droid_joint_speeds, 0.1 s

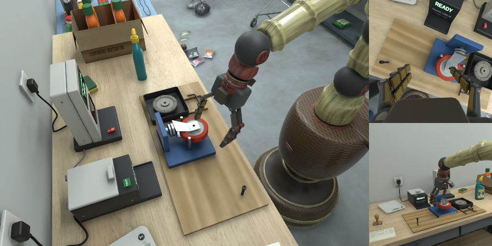R joints -7 2 23 82 -3 54 -15, 668 71 143, 33 0 -94, 37 -92 13, 111. Torso joints 48. Camera 890 508 754, -19 -61 -77, -94 33 -3

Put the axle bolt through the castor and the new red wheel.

[-0.37, 0.28, -0.12, -0.27, -0.05, 0.41, -0.95, 0.47, 0.000]
